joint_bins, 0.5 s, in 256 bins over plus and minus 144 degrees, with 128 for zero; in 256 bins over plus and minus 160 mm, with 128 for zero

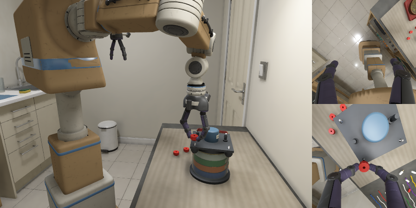R joints 86 83 -104 113 -73 -7 -155, 258 -486 187, 0 0 -100, 6 -100 0, 18, tips 0 -18 145, 0 17 146. L joints 127 13 -96 105 -83 36 -88, 327 117 444, 0 0 -100, 0 -100 0, 126, tips 0 75 146, 0 -74 147. Torso joints 672. Base. Camera -247 -875 467, 63 73 -25, 76 -65 -2

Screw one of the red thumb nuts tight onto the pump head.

127 127 128 126 129 128 128 8 128 128 128 128 128 128 128 128 128 128 128 128 128 255 128 128 128 128 128 128 128 128 128 128
